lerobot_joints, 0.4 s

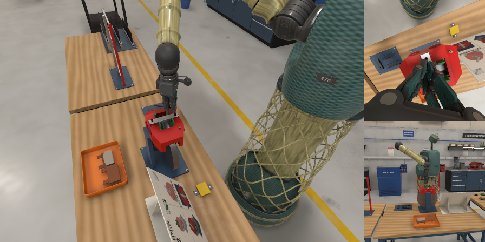R joints 150 62 10 124 99 58 -77, 555 -432 368, 0 0 -100, 87 49 0, 4. Torso joints 803. Base. Camera 986 34 944, -51 -47 -72, -68 73 1
{"j1.pos": 149.8, "j2.pos": 62.1, "j3.pos": 10.0, "j4.pos": 124.5, "j5.pos": 98.8, "j6.pos": 58.4, "j7.pos": -77.4, "grip.pos": 4, "t1.pos": 803.3, "forward.pos": 0.0, "left.pos": 0.0, "turn_left.pos": 0.0}

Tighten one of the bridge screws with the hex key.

{"j1.pos": 148.9, "j2.pos": 61.9, "j3.pos": 10.2, "j4.pos": 124.4, "j5.pos": 98.6, "j6.pos": 58.1, "j7.pos": -77.6, "grip.pos": 0, "t1.pos": 803.4, "forward.pos": 0.0, "left.pos": 0.0, "turn_left.pos": 0.0}
